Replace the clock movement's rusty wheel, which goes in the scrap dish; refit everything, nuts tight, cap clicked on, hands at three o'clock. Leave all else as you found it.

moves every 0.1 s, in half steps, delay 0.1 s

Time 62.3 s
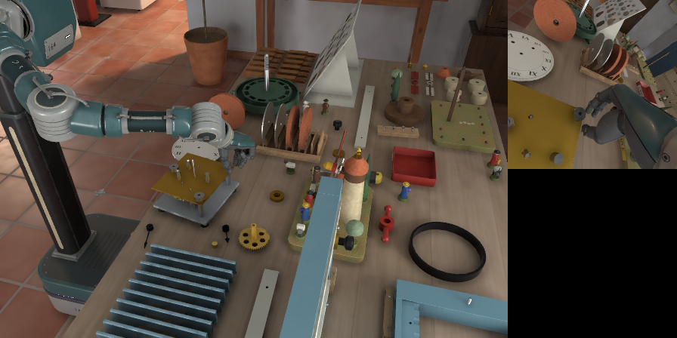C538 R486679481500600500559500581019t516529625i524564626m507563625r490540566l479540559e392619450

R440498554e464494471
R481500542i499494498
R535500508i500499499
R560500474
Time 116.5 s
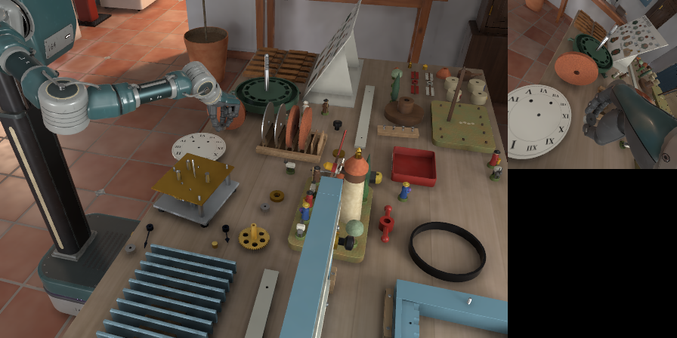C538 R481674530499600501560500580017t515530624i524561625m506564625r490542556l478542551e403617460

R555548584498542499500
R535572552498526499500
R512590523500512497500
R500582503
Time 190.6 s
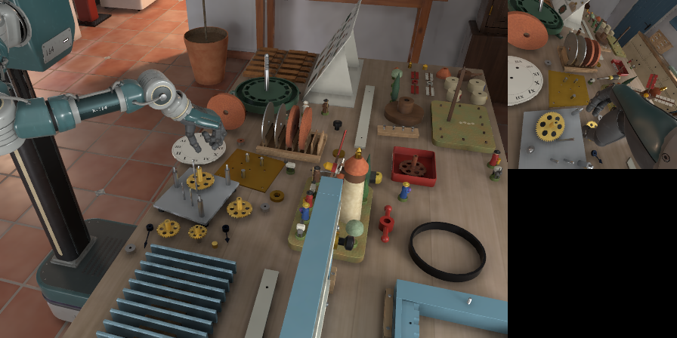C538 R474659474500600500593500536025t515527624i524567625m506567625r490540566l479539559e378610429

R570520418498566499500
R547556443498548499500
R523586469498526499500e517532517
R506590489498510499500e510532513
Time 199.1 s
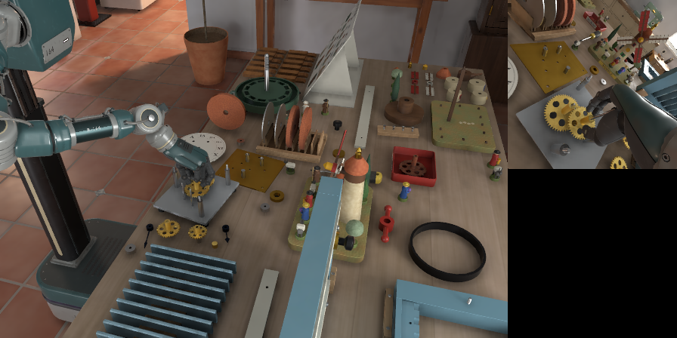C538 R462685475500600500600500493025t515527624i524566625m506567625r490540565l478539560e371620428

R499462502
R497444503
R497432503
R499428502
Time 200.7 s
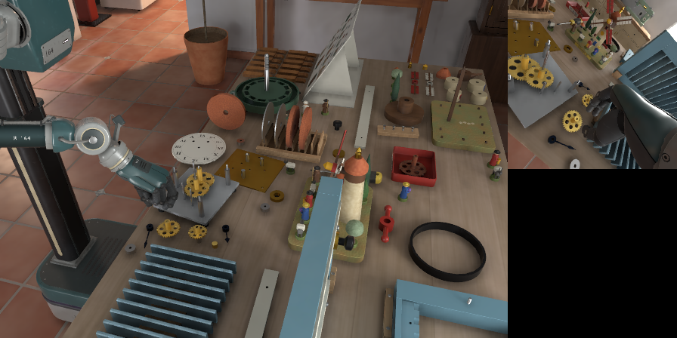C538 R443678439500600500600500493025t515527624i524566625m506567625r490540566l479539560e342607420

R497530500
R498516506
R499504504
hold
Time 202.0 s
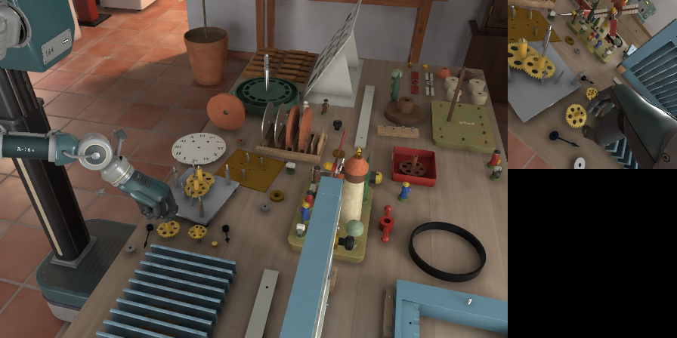C538 R444683439499600500600501493025t515527624i524566625m506567625r490540566l479539560e343608420

R515514513500496497500
R519524515500494497500
R515530513500496500500t500503500i500498500m500498500e527510504
R509530508t500505500i500496500m500495500
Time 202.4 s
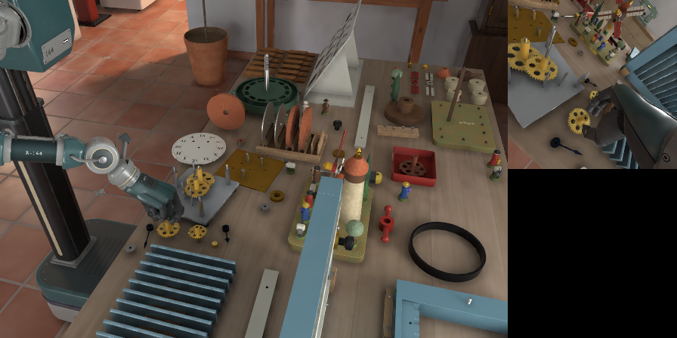C538 R447688441500600500600500496024t515528624i524566625m506566625r490540566l479539560e348611421

R503524505t500505500i500496500
R497514503t500504500i500496500m500495500
Rt500504500i500496500m500495500
Rt500504500i500496500m500495500
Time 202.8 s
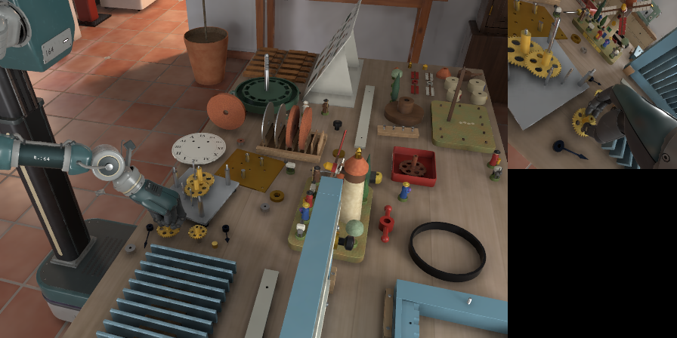C538 R448691442500600500600500496012t515533624i524561625m506560625r490540566l479539560e349612421

Rt500504500i500496500m500495500
Rt500504500i500495500m500495500
Rt500499500i500495500m499500500
Rt500503499i500499500m500499499
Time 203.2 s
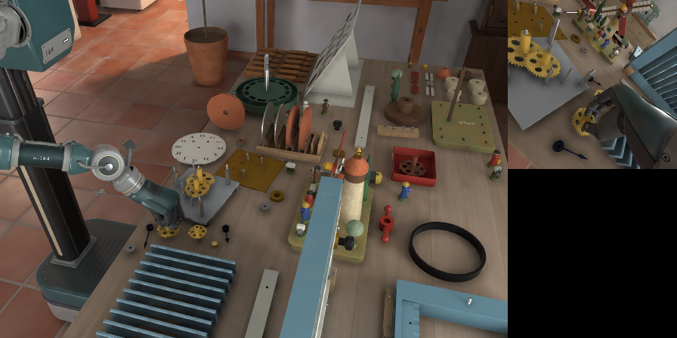C538 R448691442500600500600500496007t515534625i524556626m506556626r490540566l479539560e349612421

Rt501509497i499499499m500497498r500500499l500501499
Rt501510497r500500497l501500497
Ri499498499l501500497
Rt500507498i499496498m500496498r500500497l501500497
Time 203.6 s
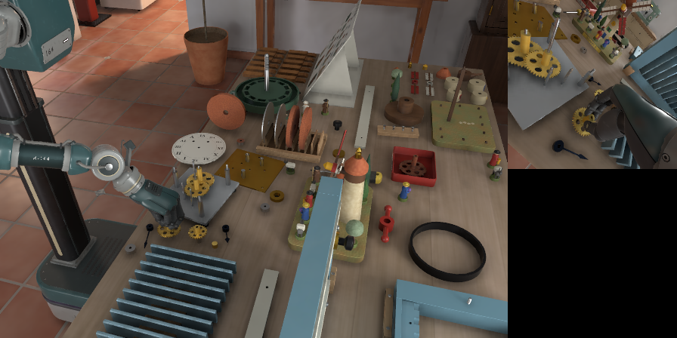C538 R448691442500600500600500496006t515536624i524558626m507556625r490540563l479539557e349612421

Rr500500497l500500498
Rl500500498
R499494502r500500497l500501498
R499478502
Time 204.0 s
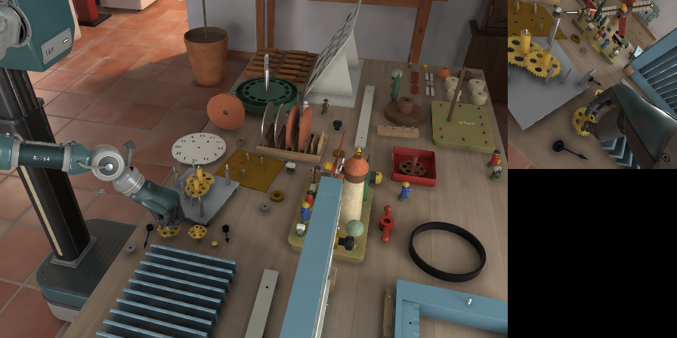C538 R448691442500600500600500496005t515536624i523557625m507556625r491540560l479540554e349612421

R499460504
R501442514i500497499m499496499r499501499l500501498
R503430525t501508498r499501499
R506418549t501509497i499496499m499495498r500501498
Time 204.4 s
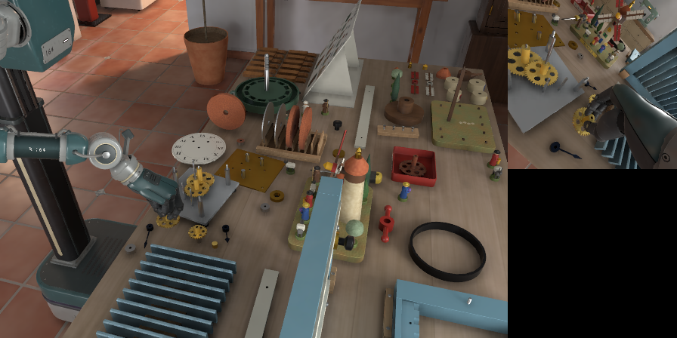C538 R448680444500600500600500496005t515536624i524557625m506556625r490541558l479541552e347609420

R510410570500502500500t501510497r500501498l500501499
R513406583i499495499
R513410583500502500500r500501499
R510434570t500509497r500501499e542486506
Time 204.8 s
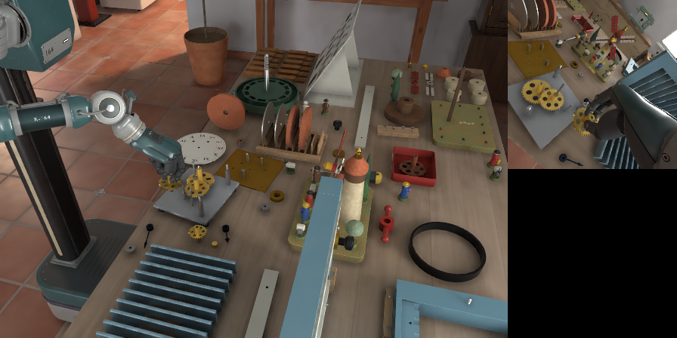C538 R451659462501600500600499494005t516537624i524557626m506556625r490542556l478542551e353607421

R510468554500502500500e535494505
R509508536
R509538523
R510546513
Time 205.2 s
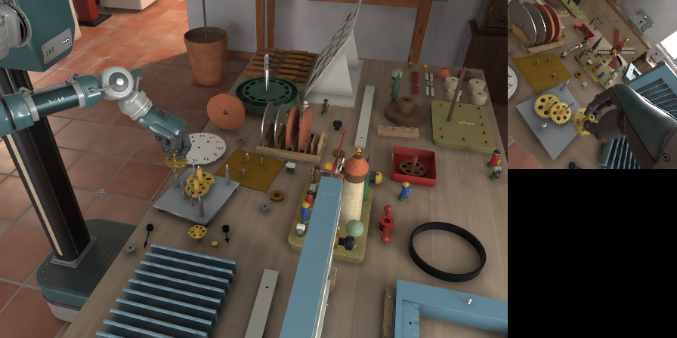C538 R453660468500600500600500493005t515537624i524557626m506556625r490543556l478542551e360608422

R508538512
R502532507500500500500
R499528504
hold
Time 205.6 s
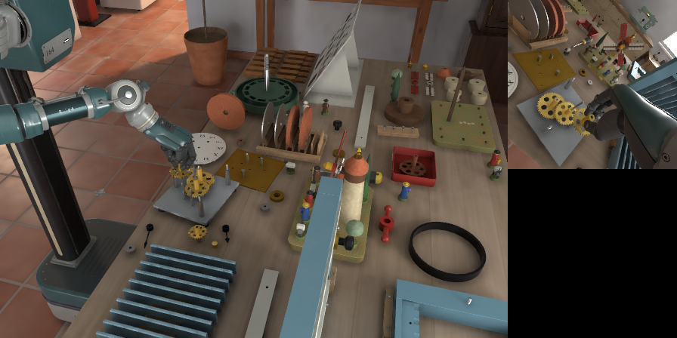C538 R454668469500600500600500494005t515537624i524557626m506556625r490543556l478542551e361611423

R499504502
hold
hold
hold
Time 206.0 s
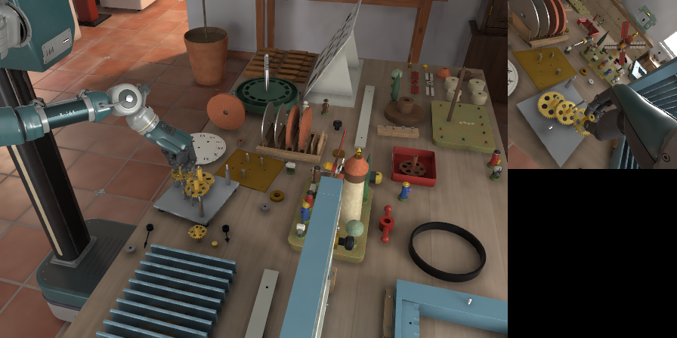C538 R454669469500600500600500494005t515537624i524557626m506556625r490543556l478542551e361611423

R497502503
R497506503
R497510503
R499508502
R499506502
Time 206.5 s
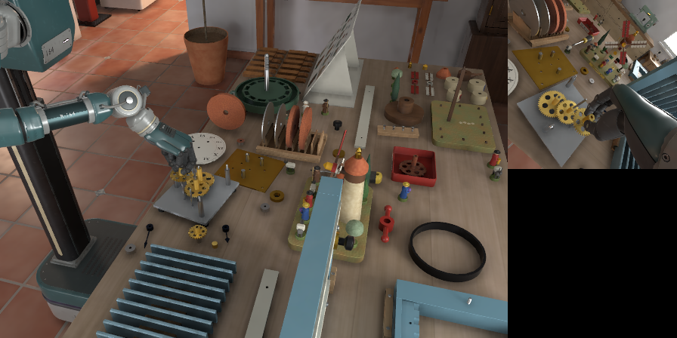C538 R454671469500600500600500494005t515537624i524557626m506556625r490543556l478542551e361612423

R499506502
hold
hold
R499498504
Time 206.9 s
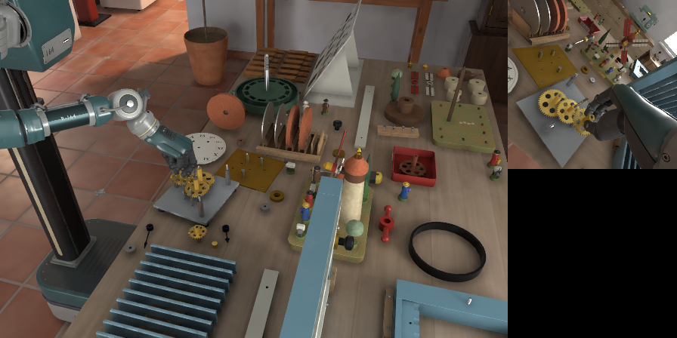C538 R454672469500600500600500494005t515537624i524557626m506556625r490543556l478542551e361612423

hold
hold
hold
R499512502i499494498m500495498
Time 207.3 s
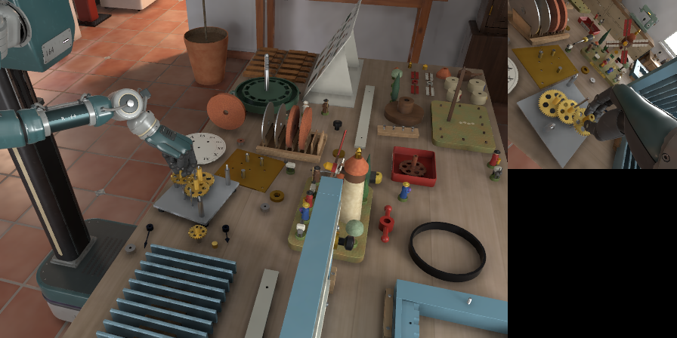C538 R454672469500600500600500494005t515537624i524557626m506556625r490543556l478542551e362612423

R499528502
R497544503
R499552502
R499546502
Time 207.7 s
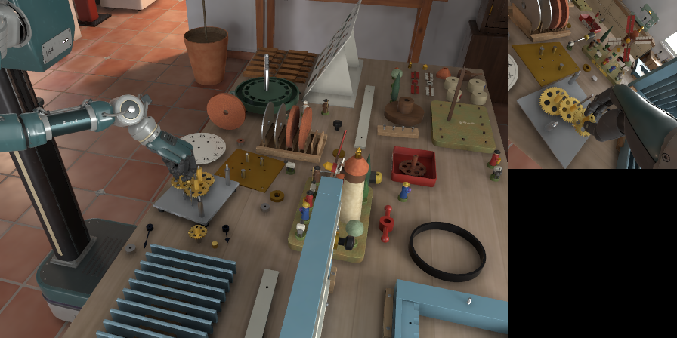C538 R454679469500600500600500493004t515536624i524556625m506555625r490543556l478542551e362616424

R500532503t500508498i499497499m500497499e505508504
R500516503t500503500i500499500m500499500
Rt500500499i500501500m500501500
R499498502t500500499i500502500m500502500
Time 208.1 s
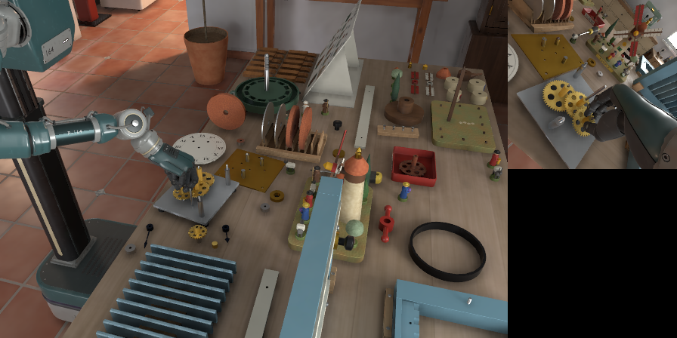C538 R454685469500600500600500493007t515534625i524555625m506555625r490543556l478542551e362617425

Rt500499499i500503500m500503500
Rt500499500i500503500m500503500
Rt500496500i500506500m500507500r500499501l500499501
Rt500492500i500508500m500509500r500497503l500500503
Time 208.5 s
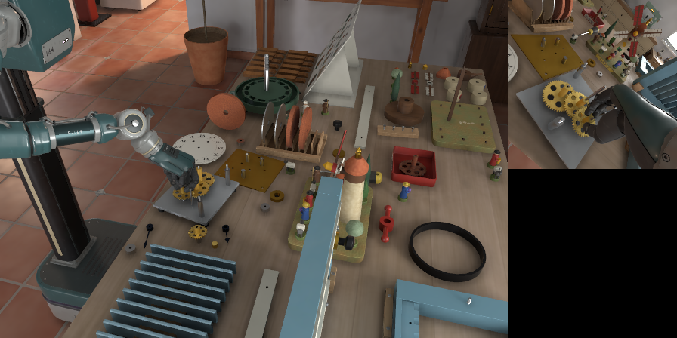C538 R454685469500600500600500494013t515531624i524560625m506559625r490542556l478542551e362617425

Rt500494500i500507500r500498506l501498505
Rt500498500l500499503
Rr500500503l501498503
Rr500500502l501499503
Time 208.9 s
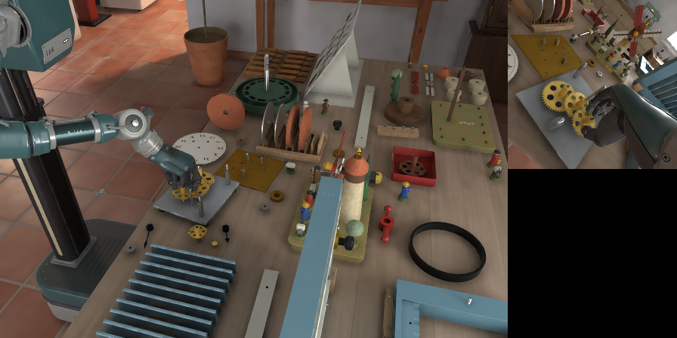C538 R454685469500600500600500494025t515526624i524566625m506566625r490540562l478540556e362617424

Rr500500502
Rr500500502l500500502
Rr500500502
Rr500500502l500500501
hold
R497496503
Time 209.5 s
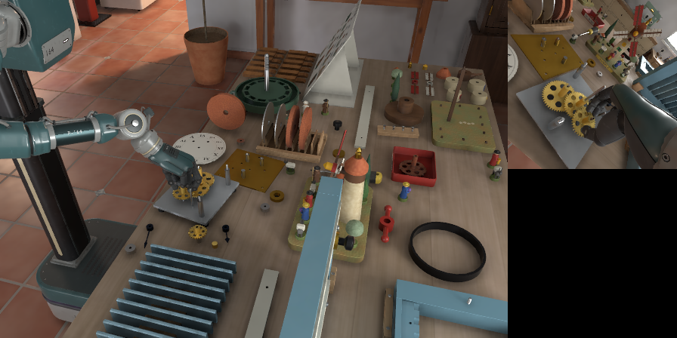C538 R454685469500600500600500494025t515527624i524567625m506566625r490540566l479539559e362617424

R497482503
R499462502
R503446497500498500500
R505440488499492502500
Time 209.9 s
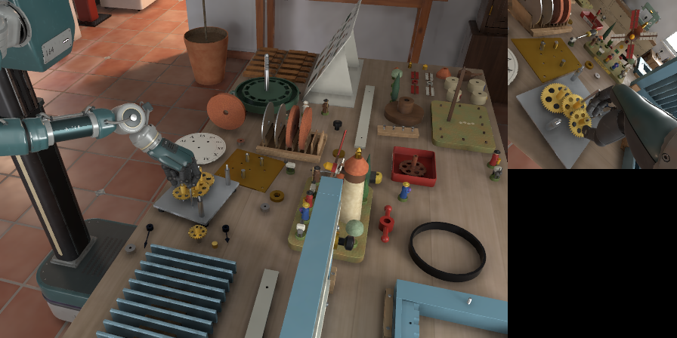C538 R455678469500600500600500494025t515527624i524567625m506566625r490540566l479539559e362614424

R511456458499474502500
R518478427502456501500
R523492415503450500500
R523498418501452498500
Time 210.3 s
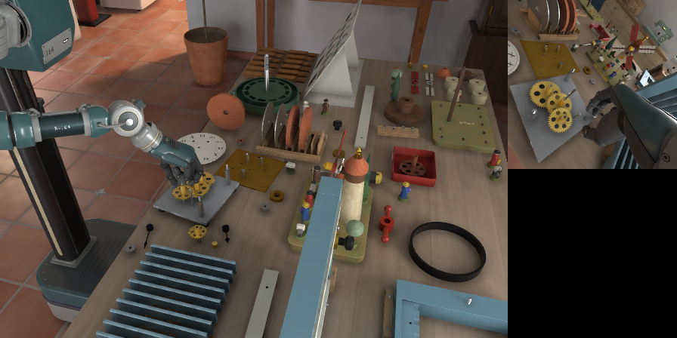C538 R458672455499600500598501521025t515527624i524567625m506566625r490540566l479539559e358609422

R522502422498452499500
R522504422498450499500
R523504421498448499500
R518516437501456498500
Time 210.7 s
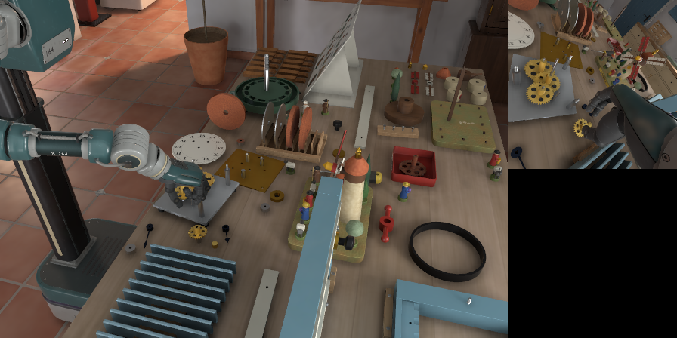C538 R464673437500600500584501555025t515527624i524567625m506566625r490540566l479539559e364611424

R509534464501472498500
R503542484498488499500
R498534496497496500500
R497520500
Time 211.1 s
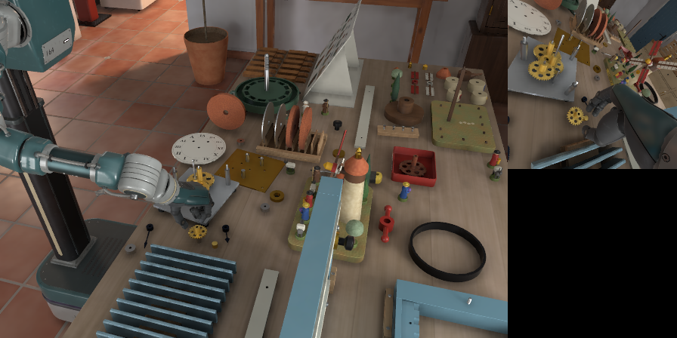C538 R465681431500600500576500565025t515527624i524567625m506566625r490540566l479539559e370616427

hold
hold
R498500506
R501506514
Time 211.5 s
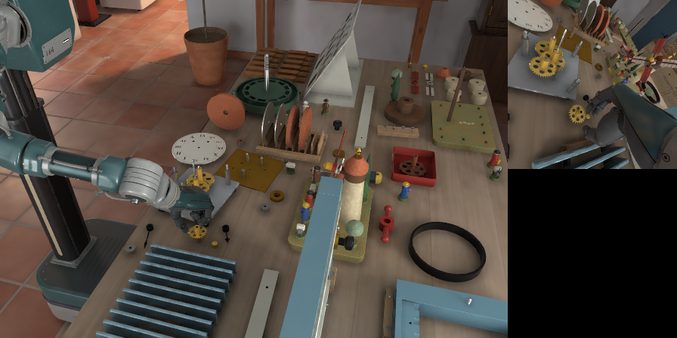C538 R465682432500600500576500565025t515527624i524567625m506566625r490540566l479539559e370617427

R505514522
R507524526500498500500
R504530524t500503500i500498500m500497500
R500530516t500505500i500496500m500495500
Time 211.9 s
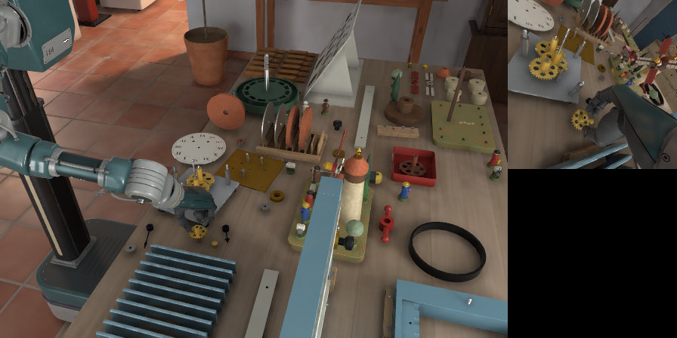C538 R467687436500600500575500566024t515527624i524566625m506566625r490540566l479539559e372619428

R499526507498500499500t500505500i500496500
R497514503t500504500i500496500m500495500
Rt500504500i500496500m500495500
Rt500504500i500496500m500495500
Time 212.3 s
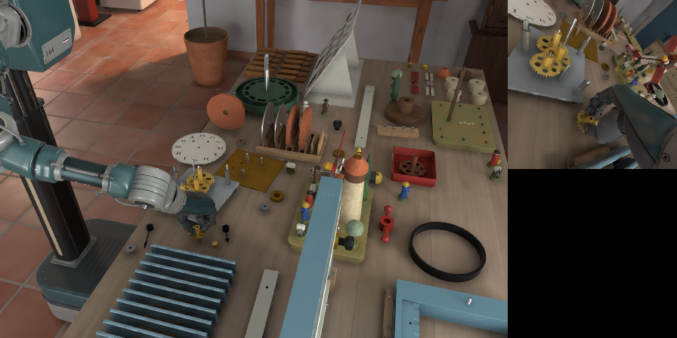C538 R467691437500600500575500566011t515534624i524560625m506558625r490540566l479539559e372621429

Rt500504500i500495500m500495500
Rt500505500i500495500m500495500
Rt500500499i500495500m501500500
Rt500502499i499499500m500498499
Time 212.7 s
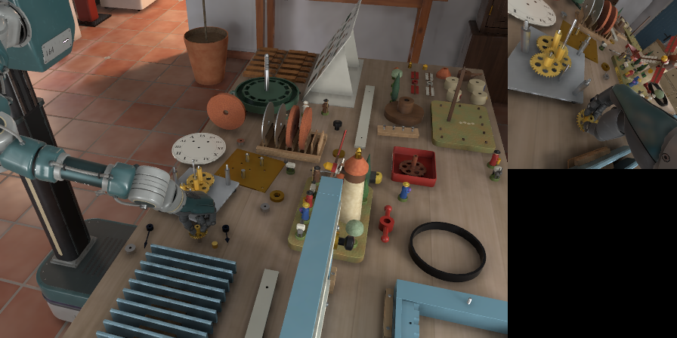C538 R467691437500600500575500566006t515535625i524556626m506556626r490540566l479539559e372621429

Rt500507498i499498499m500496498r500500499l500500499
Rt501512497i499498499m500495498r500500497l500500497
Rt501509498m500496498l501500497
Ri499497499r500500497
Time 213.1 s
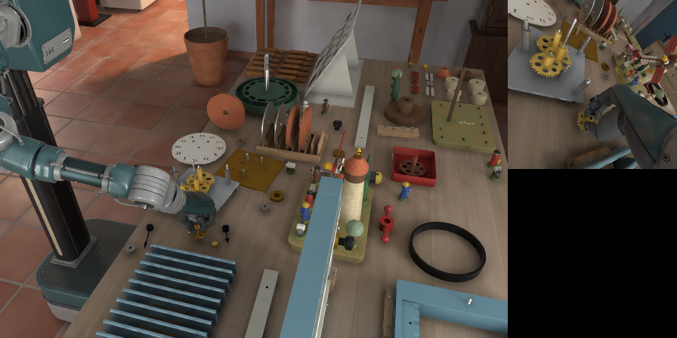C538 R467691437500600500575500566005t515536624i524556626m507556626r490540563l479539557e372621429

Rr500500497l501501498
Rr500500497l500500498
R500496503t500509497r500500497l500500498
R500478503r500501497l500500498
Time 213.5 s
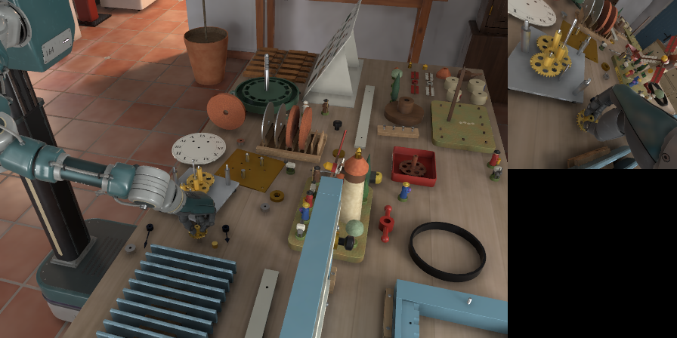C538 R467691437500600500575500566005t515536625i524557626m507556626r490540560l479539555e372621429

R499458504i499496498m499495498l500501498
R496438507l500501498
R495428516r499501498
R493424528t501510497i499495498l500501499
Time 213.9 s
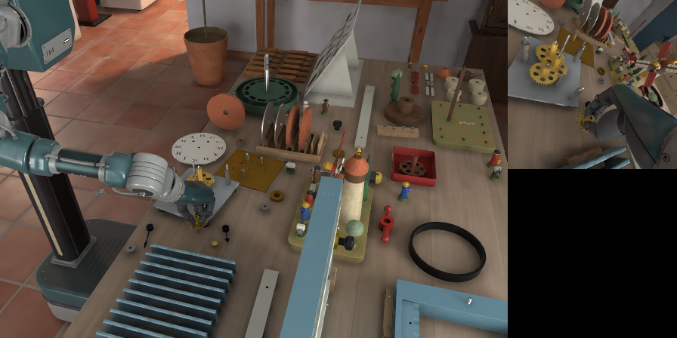C538 R466679438500600499575500566005t515536624i524557625m506555626r490541558l479540552e370616427

R490428541l500501499
R484428567r500501499
R478430590l500501499
R476444596e486474491
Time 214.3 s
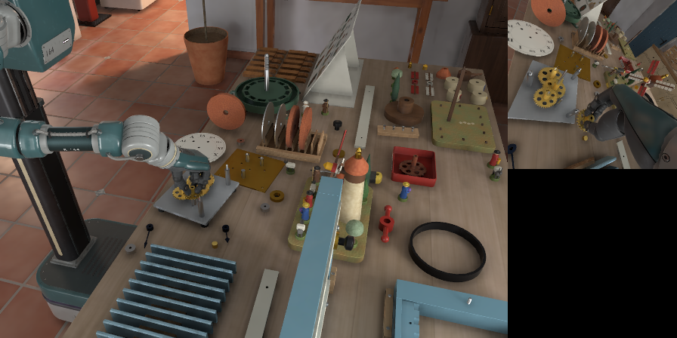C538 R463662454500600499575500566005t515536624i524556625m506555626r490542556l478542551e365611424

R479466586
R487506554
R495538522503500500500
R498544506
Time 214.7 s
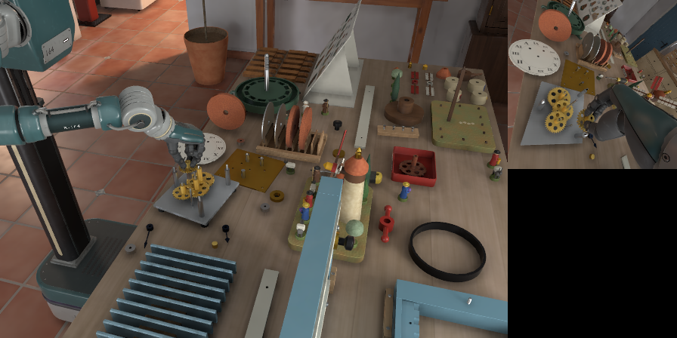C538 R460665463500600500575500566005t515536624i524556625m506555626r490542556l478542551e365610424

R499530502
R497514503
R497504503
hold
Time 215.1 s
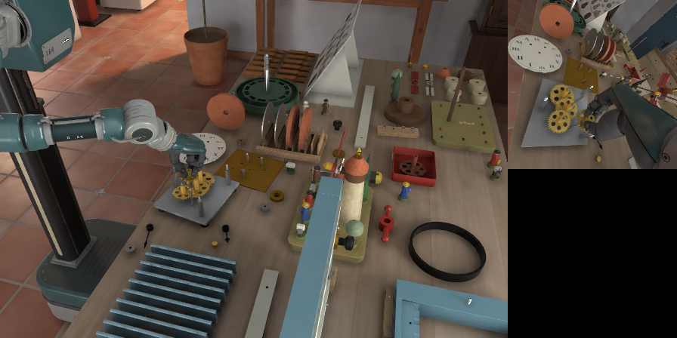C538 R460668463500600500575500566005t515536624i524556625m506555626r490542556l478542551e365612424

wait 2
R498502499
R498506499499500502500
R498508499
R499508502
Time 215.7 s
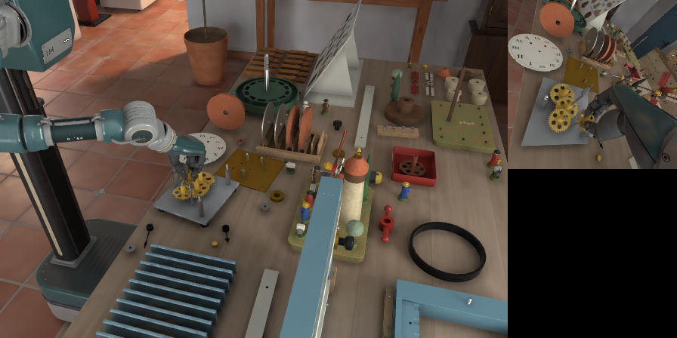C538 R460669462500600500575500566005t515536624i524556625m506555626r490542556l478542551e365612424

R497508503t500510497i499496499m500494497r500501500
R497498503
hold
hold
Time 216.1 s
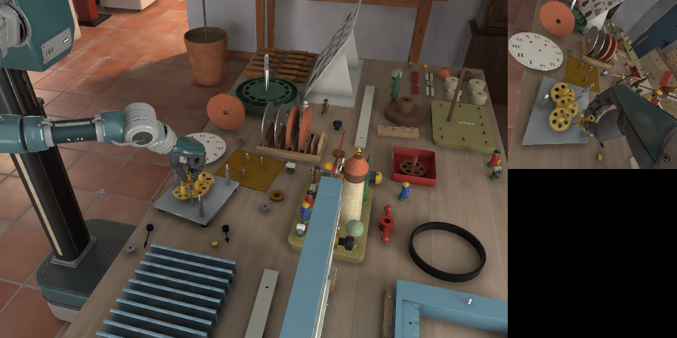C538 R460670462500600500575500566005t515536624i524557625m506555625r490543556l478542551e365612424

hold
hold
hold
R499498504
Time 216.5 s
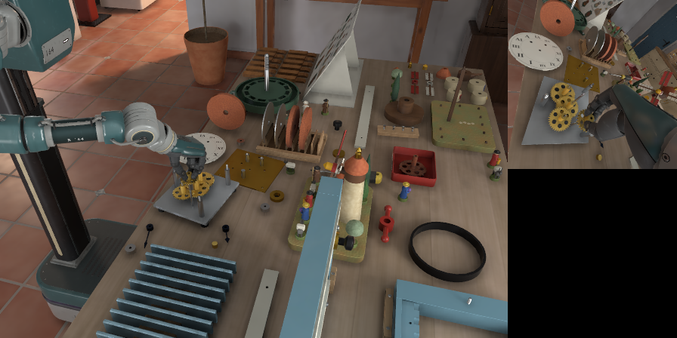C538 R460670462500600500575500566005t515536624i524557625m506555625r490543556l478542551e365612424

R502500504
R505500507
R502500507
R498500509
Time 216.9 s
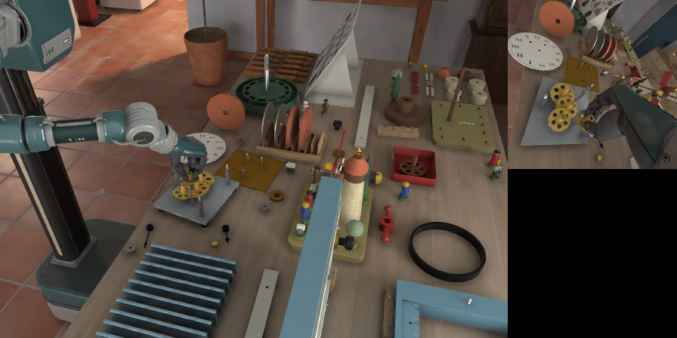C538 R461670463500600500575500566005t515536624i524557625m506555625r490543556l478542551e366612424

R494500508
R492500504
R492500501
R494500498
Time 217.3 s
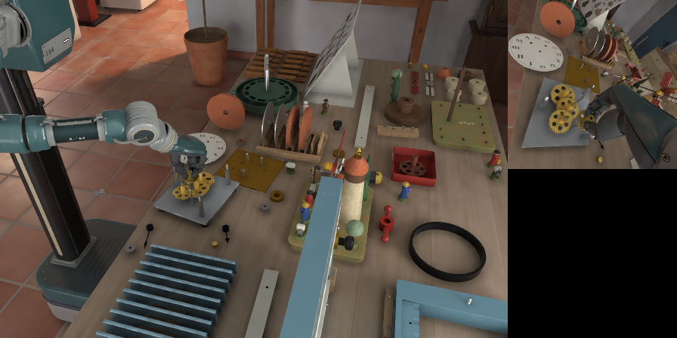C538 R460670463500600500575500566005t515536624i524557625m506555625r490543556l478542551e365612424

R498500496
R501500496
R503502497
R504498501
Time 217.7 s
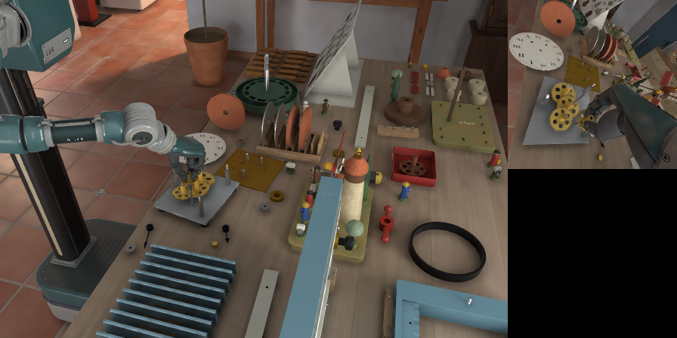C538 R460670462500600500575500566005t515536624i524557625m506555625r490543556l478542551e365612424

R503496505
R502496507t499510497m500495498
R499498507
R496500505
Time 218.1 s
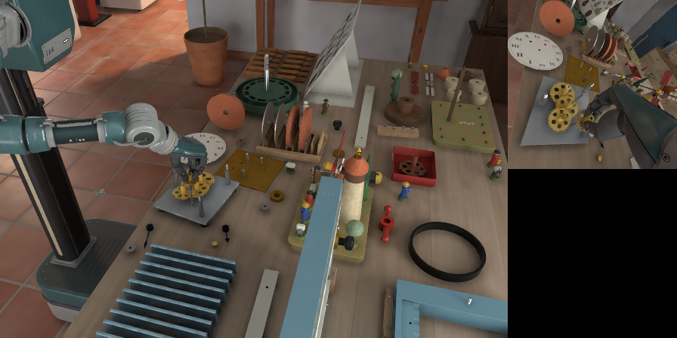C538 R461670462499600500575501566005t515536624i524557625m506556626r490543556l478542551e366612424

R496504505
R497508503
hold
hold
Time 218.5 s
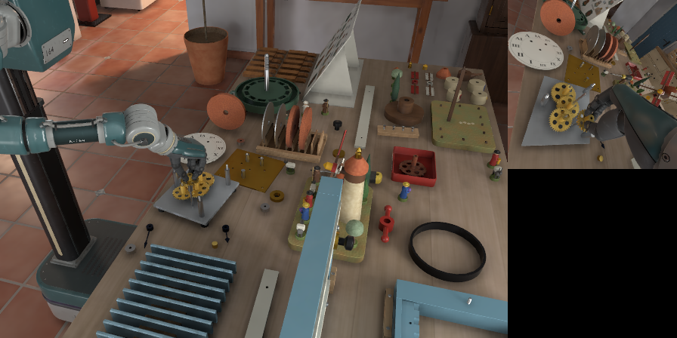C538 R460672463500600500575501566005t514536624i524557625m506556626r490543556l478542551e365613424

hold
R496510505501500498500
R496526505
R497542503
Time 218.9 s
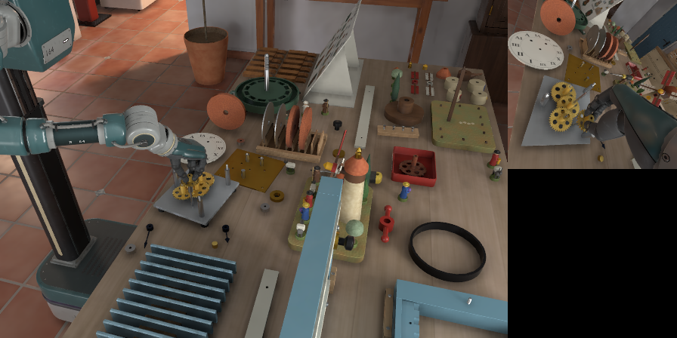C538 R460674463500600500575500566005t514536624i524557625m506556626r490543556l478542551e365614425

R497550503
R497544503
R499532504498500499500t501507498i500497499m500496498
R499516504t500503499i500499499m500499499
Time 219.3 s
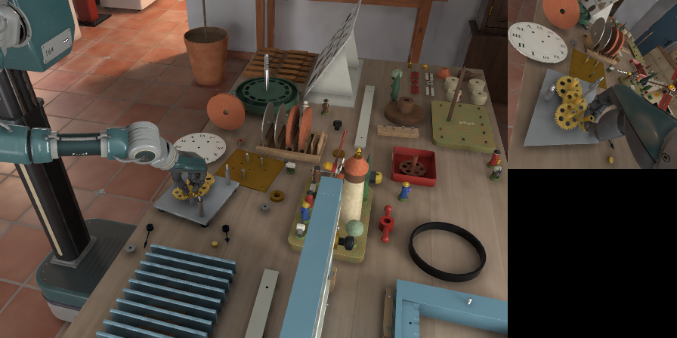C538 R460684463500600500575500566005t514536625i524556625m506555626r490543556l478542551e366618426

Rt500499500i500501500m500501500
Ri500502500m500502500
R499498502t500499499i500503500m500502500
Rt500499499i500503500m500503500
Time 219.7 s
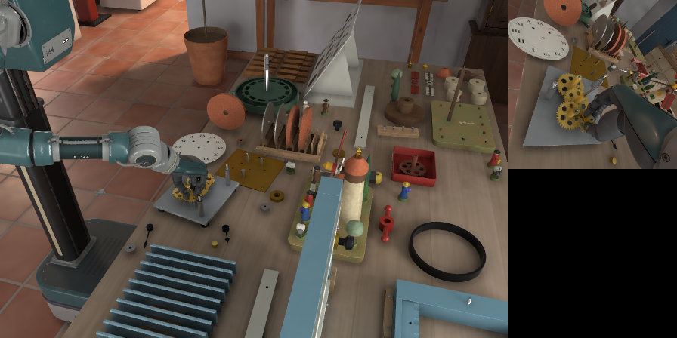C538 R460684463500600500575500566009t514533625i524557625m506557626r490543556l478542551e366618426

Rt500495499i500506500m500507500r500499501l500499501
Rt501492500i500508500m500509500r500498504
Rt501494501l501498505
Rt501498501r500499507l501499503
